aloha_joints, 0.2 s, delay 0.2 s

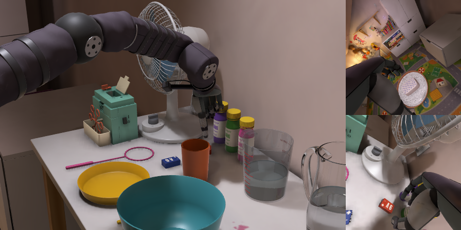R joints 67 52 3 43 12 34 -50, 361 -913 801, -7 -11 -99, 86 -51 0, 27, tips 15 12 139, 15 72 140, 6 35 80, -9 32 70, -22 32 62. L joints -82 51 -62 95 12 34 24, 593 -53 1063, 0 0 -100, -100 0 0, 114, tips 15 24 137, 21 -109 141, 4 -109 141, -13 -110 136, -28 -111 118. Torso joints 500. Camera -800 -230 1421, 82 -41 -40, -46 -89 -2
[-1.427, 0.883, -1.088, 1.659, 0.209, 0.593, 0.426, 1.00, 0.015, 0.024, 0.137, 0.021, -0.109, 0.141, 0.004, -0.109, 0.141, -0.013, -0.110, 0.136, -0.028, -0.111, 0.118, 1.163, 0.911, 0.049, 0.742, 0.214, 0.591, -0.876, 0.23, 0.015, 0.012, 0.139, 0.015, 0.072, 0.140, 0.006, 0.035, 0.080, -0.009, 0.032, 0.070, -0.022, 0.032, 0.062, 0.500]

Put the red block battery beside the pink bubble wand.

[-1.427, 0.883, -1.088, 1.658, 0.209, 0.594, 0.426, 1.00, 0.015, 0.024, 0.137, 0.021, -0.109, 0.141, 0.004, -0.109, 0.141, -0.013, -0.110, 0.136, -0.028, -0.111, 0.118, 1.160, 0.944, 0.053, 0.736, 0.216, 0.557, -0.883, 0.23, 0.015, 0.011, 0.139, 0.015, 0.072, 0.140, 0.007, 0.035, 0.080, -0.009, 0.032, 0.070, -0.022, 0.031, 0.062, 0.500]
